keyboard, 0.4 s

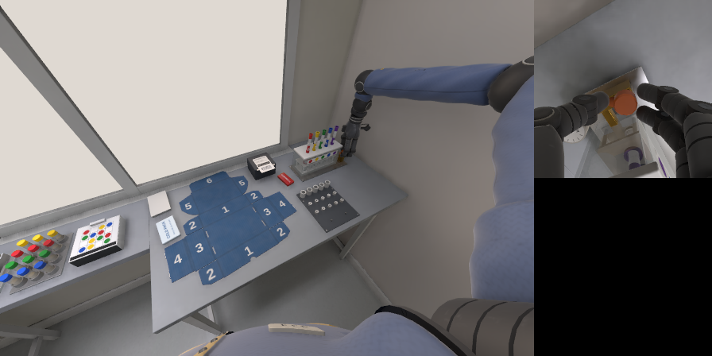R 424 593 805, 0 100 1, -7 1 -100, 33, tips 0 -28 176, 15 26 177, -15 28 178. Base. Camera 668, 0 71 71, 100 0 0

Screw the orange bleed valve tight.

> r4 z7 index 0 -1 0 middle 0 -1 0
